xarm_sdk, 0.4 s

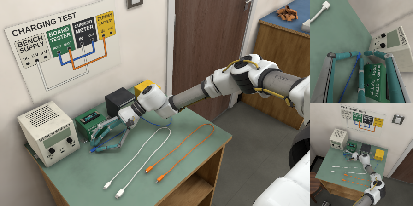R 687 30 826, 20 83 -52, 90 5 43, 20, tips 0 -17 199, 14 8 198, -13 8 198. Camera 13 280 1593, 60 -49 -64, -64 -77 -1
arm.set_servo_cartesian([686.8, 29.9, 825.8, 140.7, -47.5, 124.5])
arm.set_gripper_position(95)
arm.move_thumb(0.0, -17.4, 198.5)
arm.move_index(13.8, 7.8, 198.4)
arm.move_middle(-13.1, 7.9, 198.3)

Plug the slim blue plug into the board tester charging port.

arm.set_servo_cartesian([686.8, 37.5, 815.8, 140.6, -47.3, 124.7])
arm.set_gripper_position(133)
arm.move_thumb(0.0, -19.7, 199.1)
arm.move_index(17.3, 10.5, 199.1)
arm.move_middle(-17.5, 10.5, 198.9)
